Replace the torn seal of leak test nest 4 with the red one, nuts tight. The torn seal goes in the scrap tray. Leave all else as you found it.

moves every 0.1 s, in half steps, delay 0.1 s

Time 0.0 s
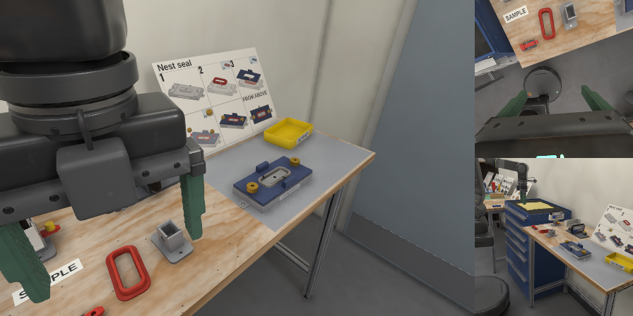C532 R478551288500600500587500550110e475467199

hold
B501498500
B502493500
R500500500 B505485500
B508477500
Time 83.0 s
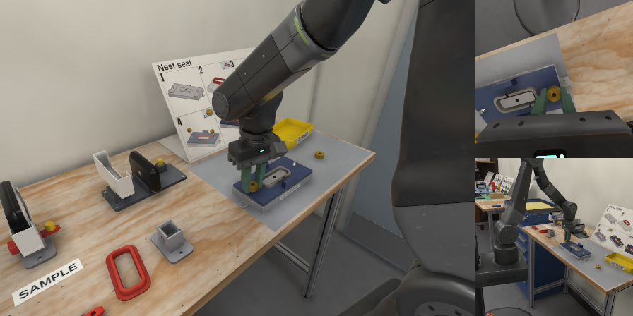C532 R511603378500600500415500447025e540474324

hold
hold
R500498498500500500510
R500498498500500500509
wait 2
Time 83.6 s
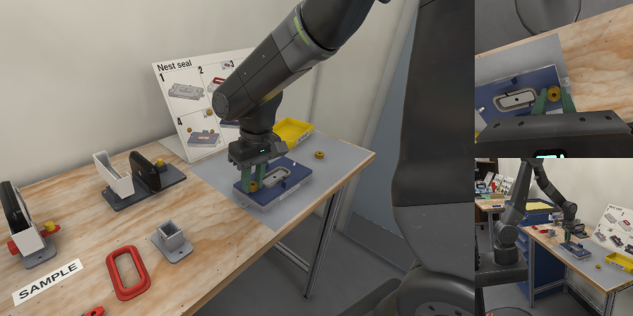C532 R511603378500600500416500446026e540474324

hold
hold
R502500498500506500500
R502500498500534500500
R502498500500564500500
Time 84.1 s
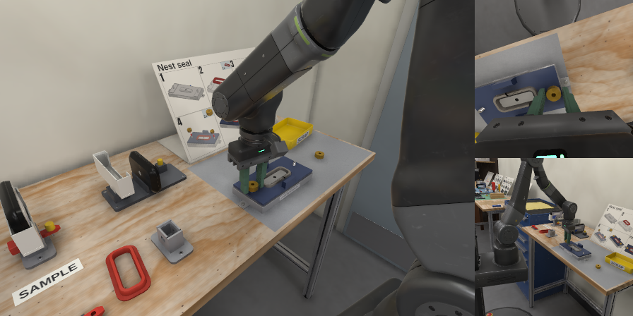C532 R511603378500600500415500447034e540474324

R500498500500592500500
R500500498500610500500
R500500498500616500500
R502498498500616500500
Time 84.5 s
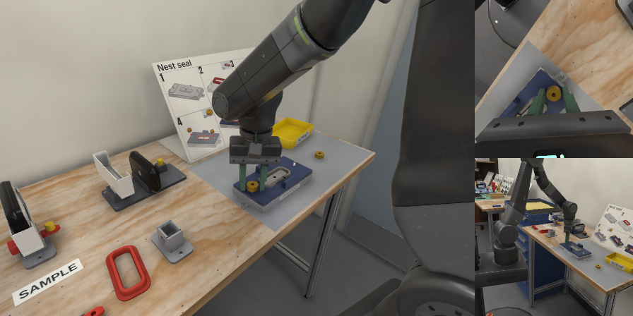C532 R511603378500600500400500509034e540474324

R502498498500618500500
R502500498500618500500
R500500500500616500500
R500498500500616500500
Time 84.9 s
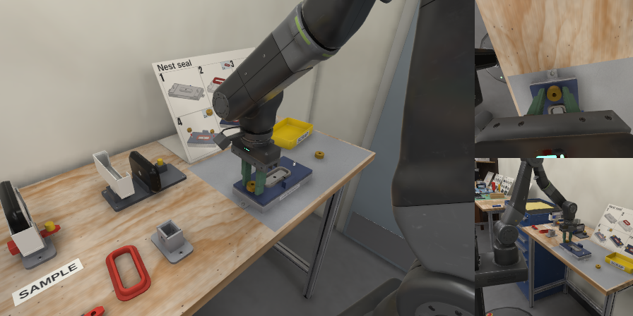C532 R511603378500600500445500583034e540474324

R500498500500618500500
R500500498500618500500
R500500498500618500500
R502498498500618500500
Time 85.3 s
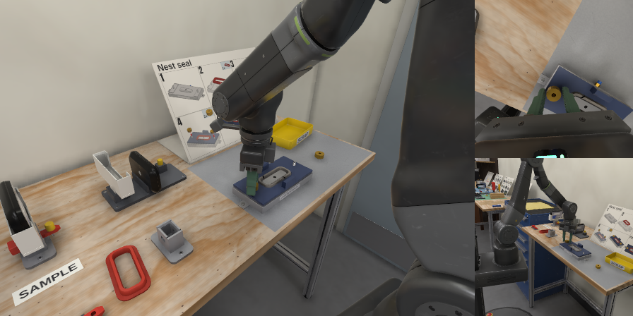C532 R511603378500600500519500598034e540474324

R502498498500618500500
R502500498500618500500
R500500500500616500500
R500498500500616500500
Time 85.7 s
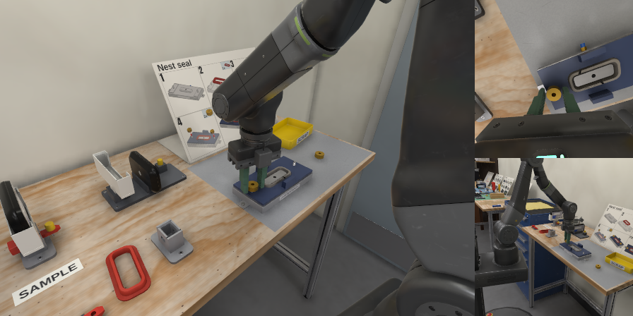C532 R511603378500600500593500536034e540474324

R500498498500618500500
R502500498500618500500
R502500498500618500500
R502498498502618500500
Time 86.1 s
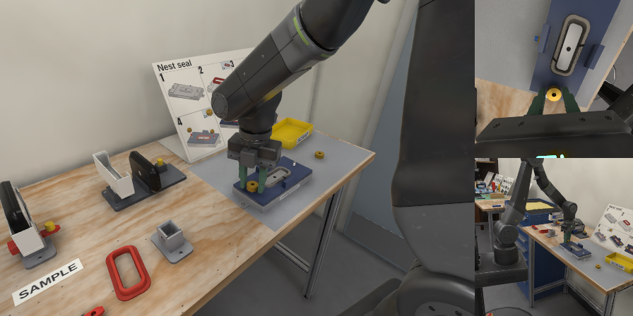C532 R511603378500600500587500451034e540474324

R500498498502616500500
R500498500500614500500
R500500500500602500500
R502500498502580500500
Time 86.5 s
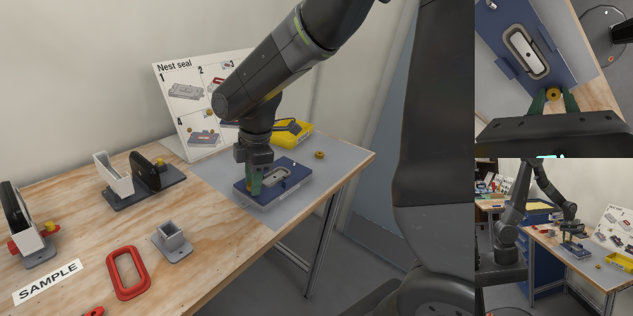C532 R511603378500600500517500401034e540474324

R502500498502546500500
hold
R500498500
hold
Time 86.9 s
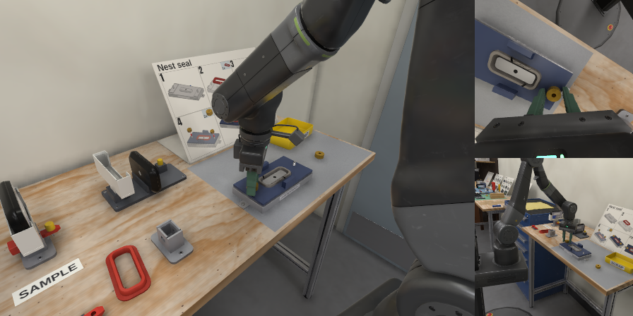C532 R511603378500600500479500402034e540474324

R500498498500500500466
hold
hold
hold
hold
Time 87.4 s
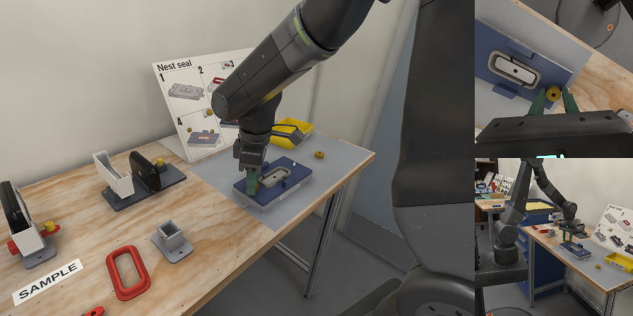C532 R511603378500600500479500402025e540474324

hold
R502500498500494500500
R502500498500466500500
R502500498500434500500
R502500498500408500500
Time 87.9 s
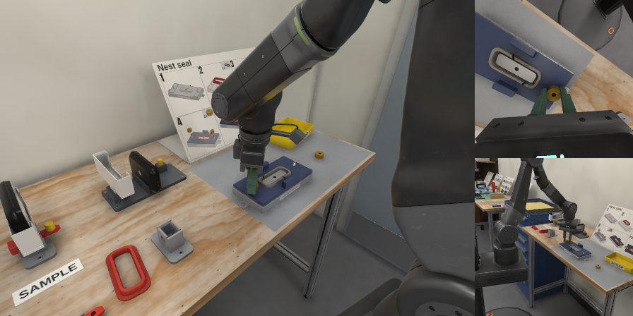C532 R511603378500600500484500401025e540474324

R502500498500390500500
R502500498498384500500
R502500498498384500500
R502500498500382500500
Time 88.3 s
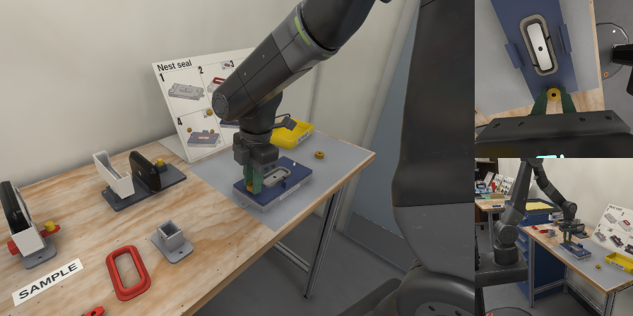C532 R511603378500600500563500422025e540474324

R502500498498382500500
R502500498498382500500
R502500498500382500500
R500500498500382498500
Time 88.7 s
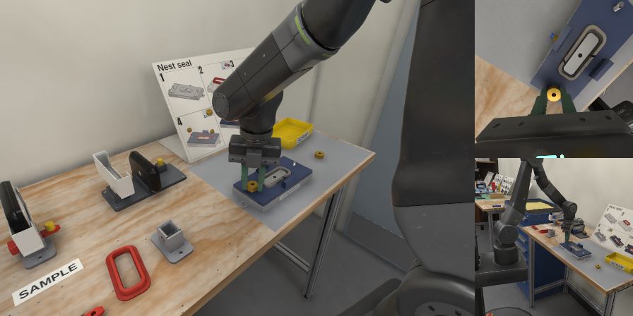C532 R511603378500600500600500500025e540474324

R500500498500384498500
R502500498500384500500
R502500498500382500500
R502500498500382498500
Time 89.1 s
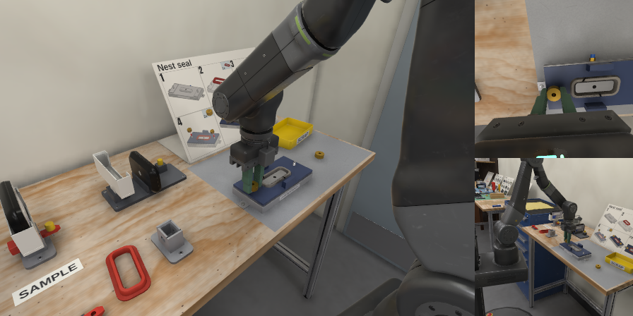C532 R511603378499600500563500577025e540474324

R500500498500382498500
R500500498500382500500
R500500498500382500500
R500500498500382500500
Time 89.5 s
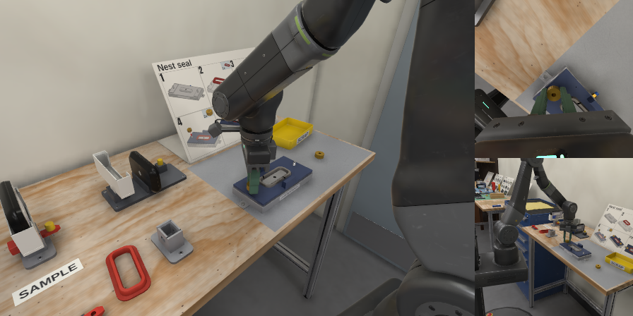C532 R511603378500600500479500598025e540474324

R500500498500382500500
R500496498500382500500
R500494498500386500500
R500492498500400500500
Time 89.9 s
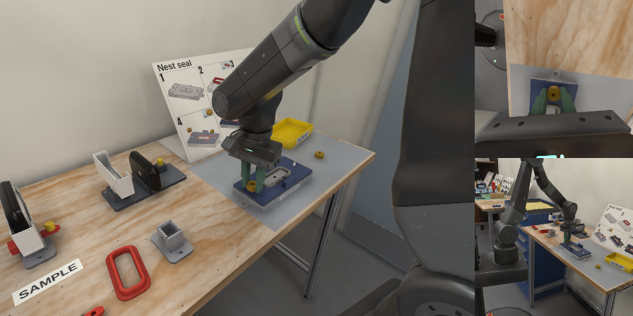C532 R511603378500600500411500545025e540474324

R502492500500418500500
R502496500500452500500
hold
R500498498
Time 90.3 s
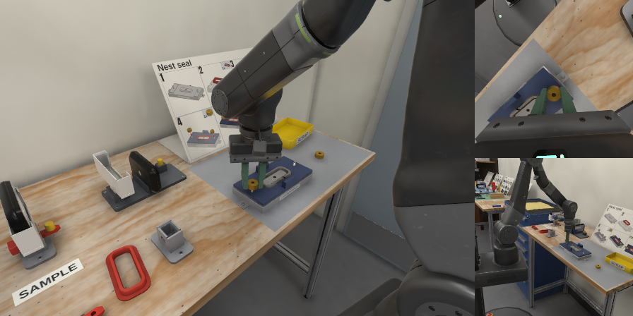C532 R511601378500600500401500487025e541474323

hold
R500498498500506500500
R502494500500534500500
R498486502500566500500
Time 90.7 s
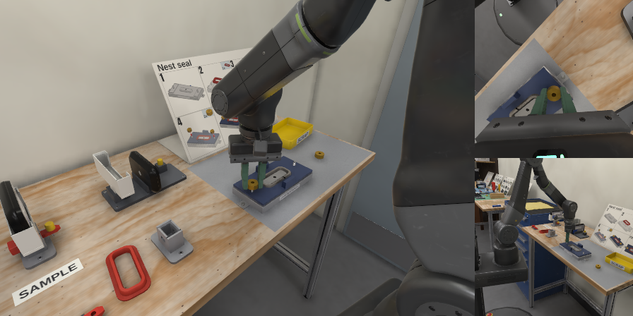C532 R511601378500600500401500488025e541474323

R481480515502586500500
R462478530502592500500
R446486541500596500500
R439498546500598500500
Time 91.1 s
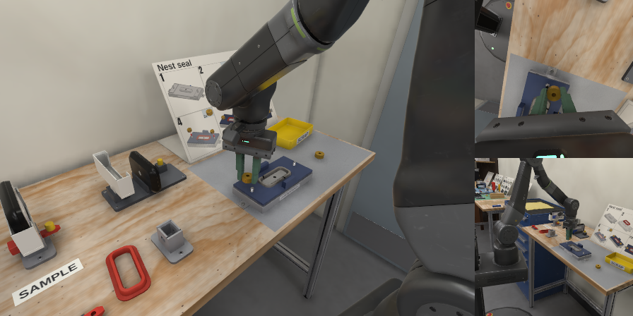C532 R507598381500600500411500546025e540474324

R441512546500598500500
R448524541500596502500
R464542528502590502500
R481556513502578500500
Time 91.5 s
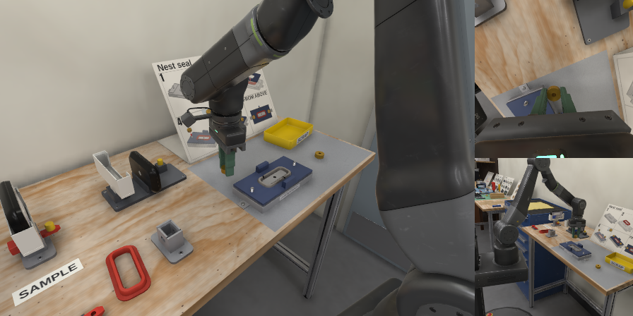C532 R494600391500600499465501594025e530480332

R493550503500548500500
R500536500
R502516498
hold
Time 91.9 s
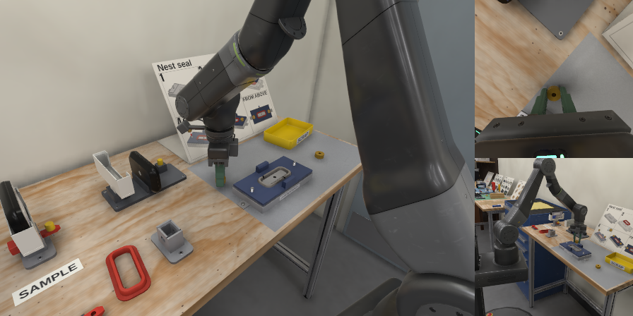C532 R491611393500600499502501600025e524486338

hold
R502502498500500500540
R502502498500500500540
R502502498500500500540
R502502498500500500540
R502502498500500500540
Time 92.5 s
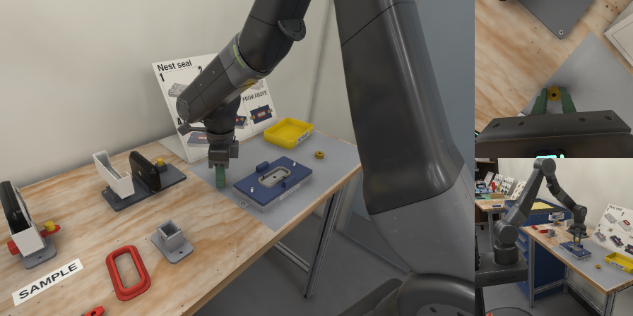C532 R491611393500600500502500600025e524486338

R500498498500500500540
R500496498500500500540
R502498500502500500540
R502498500502500500540
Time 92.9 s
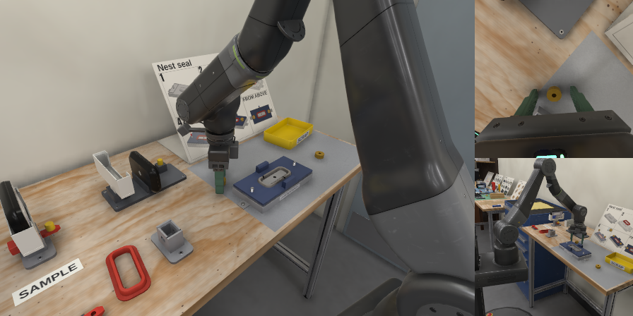C532 R491611393500600500502500600065e524486338

R500498498500500500528
hold
hold
hold
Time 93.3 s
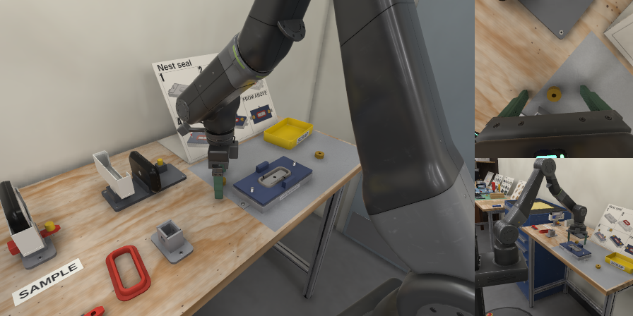C532 R491611393500600500502500600105e524486338

hold
R502492498
R502462498
R506432499500496500500
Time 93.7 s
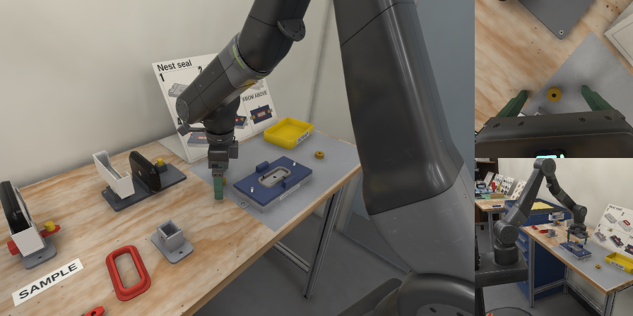C532 R491611393500600500502500600110e524486338

R529430499500480500500
R555446498500462500500
R578470498500450500500
R588490498500446500500
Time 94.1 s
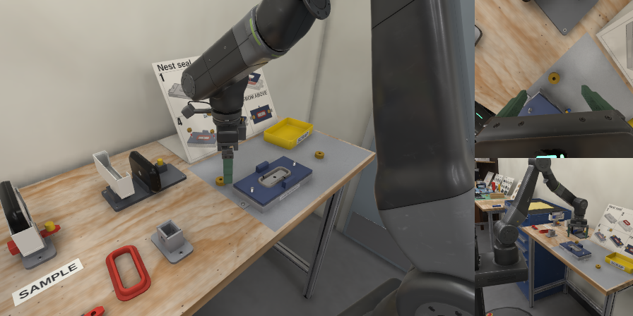C532 R497598393500600500487500599110e533479332

R592500498500446500500
R590500498500446500500
R586508497500446498500
R574518497500452498500
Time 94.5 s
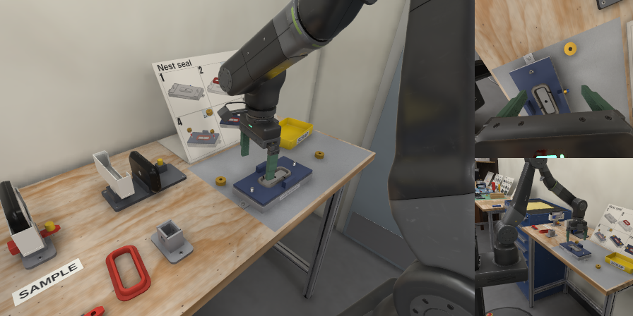C532 R514597393499600500453500588110e543475329

R545526498500472500500
R514528499
R502524498
R500516498
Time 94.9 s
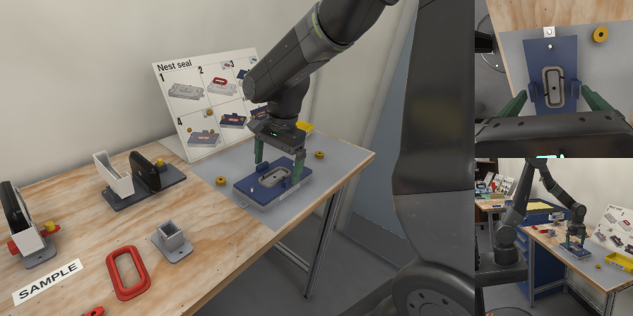C532 R527602393499600500430499572110e545476332

R500508500
hold
hold
hold
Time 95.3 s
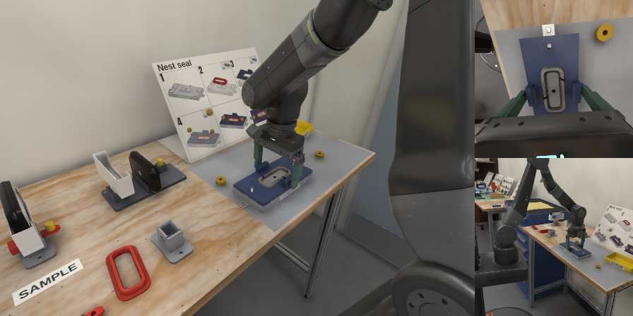C532 R527604393500600500431500572110e544476333

R500498498500500500460
R500498498500500500460
R500498498500500500460
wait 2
R500500498500500500490
R500494498500500500490
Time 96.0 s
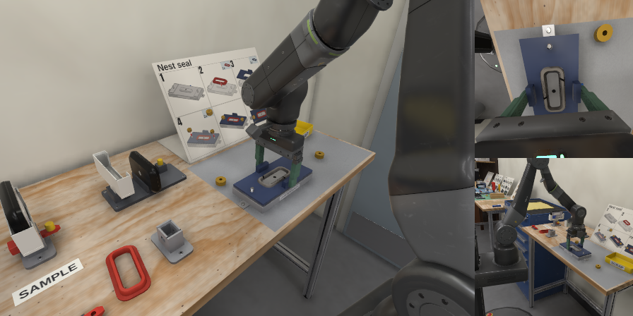C532 R527604393500600500431500572099e544476333

R502486498500500500490
R502478498
R500472498
R494468513
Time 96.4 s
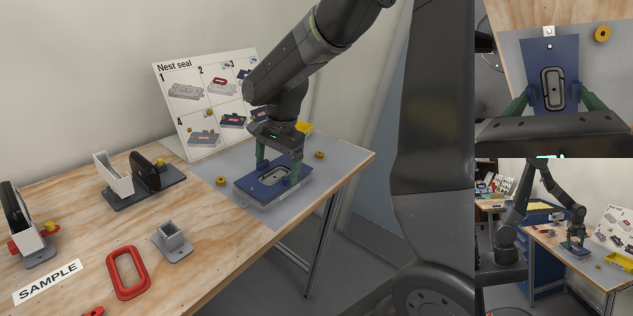C532 R527602393500600500431500572099e545476332

R481466537
R469474559
R462488572
R459496578
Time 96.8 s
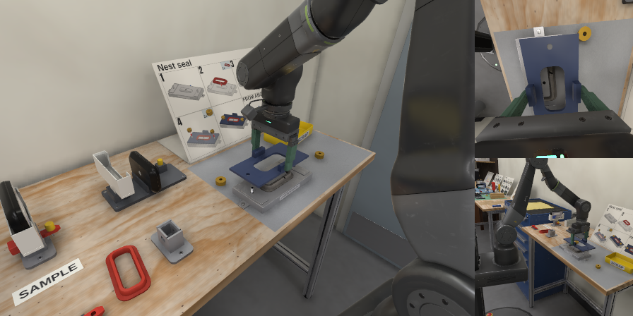C532 R523595400500600500431500572099e545476333

R459498580
R462506576
R463520570
R472536554
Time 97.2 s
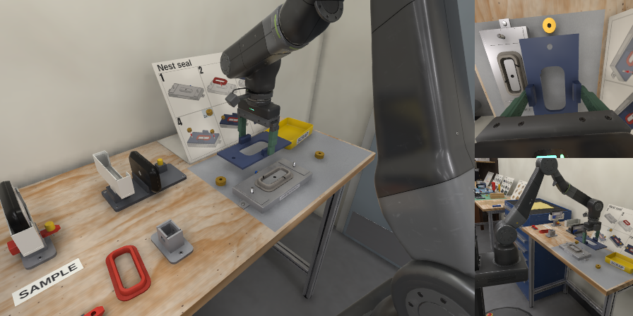C532 R514596418500600499431500572099e538484346

R484552532
R494550511
R500532500
R502512498
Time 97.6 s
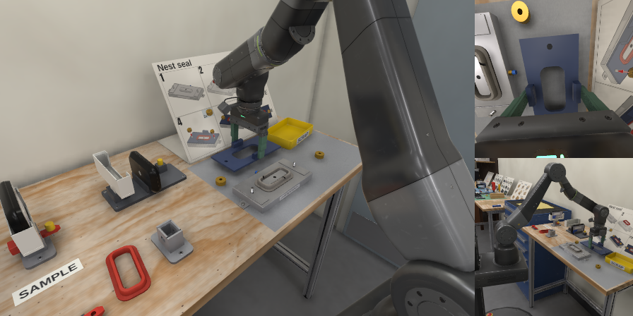C532 R510605426500600499431500572099e533492355

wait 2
R500498498
hold
R500502498
R500506498
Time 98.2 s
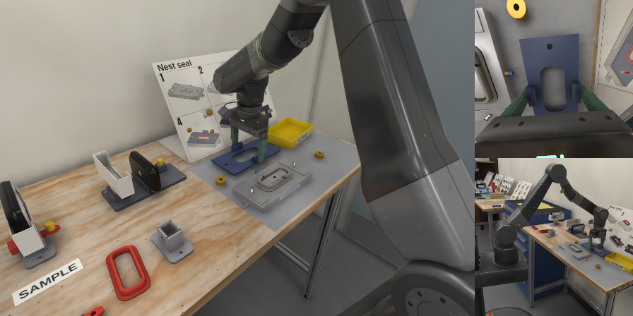C532 R510608426500600500431500572099e532493356

R500508498
R500510498
R500508498
hold
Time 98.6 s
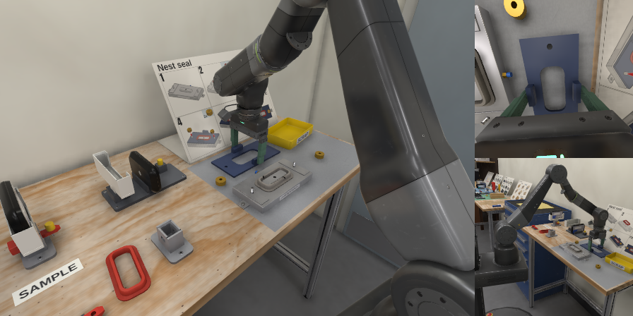C532 R510610426500600500431500572099e532494356

hold
R500500498500500498511
hold
hold
hold
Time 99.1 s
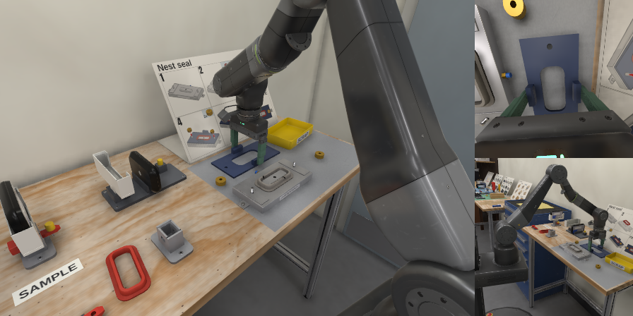C532 R510610426500600500431500572103e532494356

hold
R502498498
R502488498
R500470498
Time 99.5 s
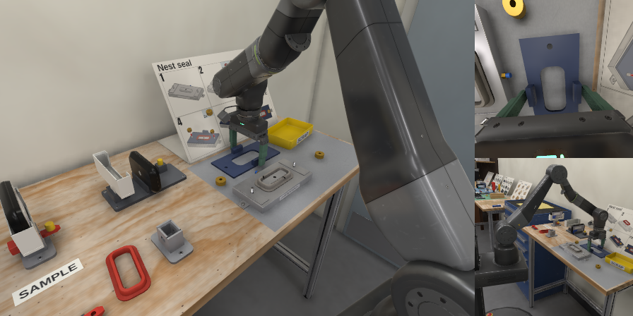C532 R510610426501600500431500572110e531494356

R507454485
R521446461
R534456435
R542478416
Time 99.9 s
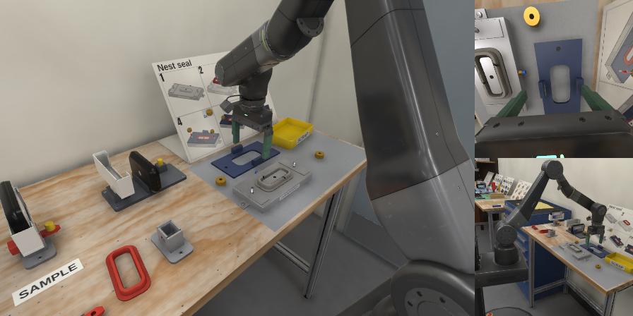C532 R513600420500600500431500572110e535488351

R545494411
R547498409
R544508415
R538520428
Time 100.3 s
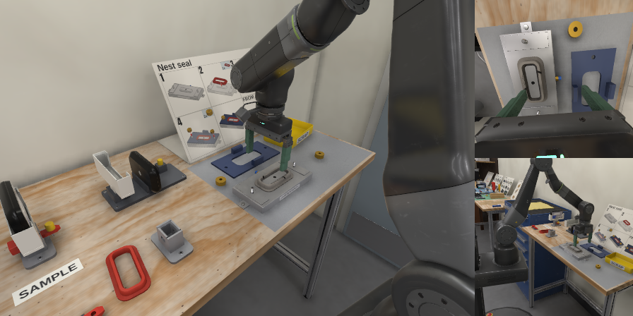C532 R522599401500600500431500572110e542479337

R525528450
R512528478
R503522494
hold
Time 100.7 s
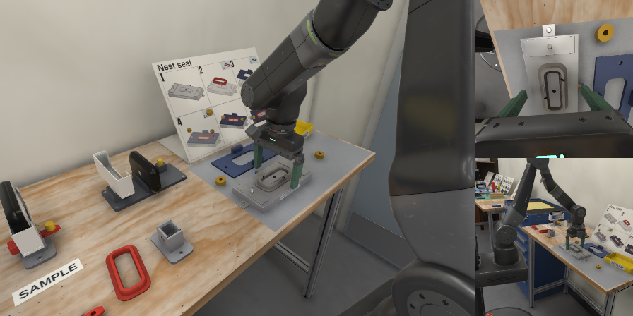C532 R527605393501600500431500572110e544477333

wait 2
R500498498500500500460
R500500498500500500460
R500500500500500500460
hold
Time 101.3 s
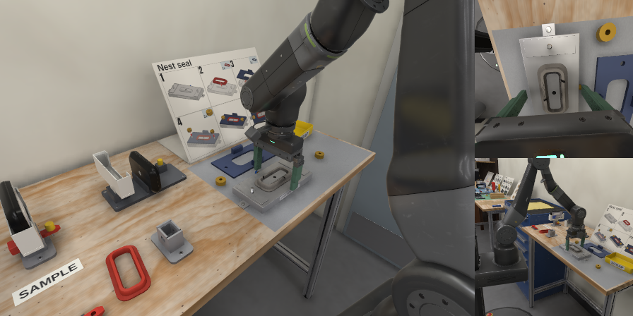C532 R527606392501600500431501572110e543477334

R502498498500500500460
R502498498500500500460
R500498498500500502460
R500498498500500502460
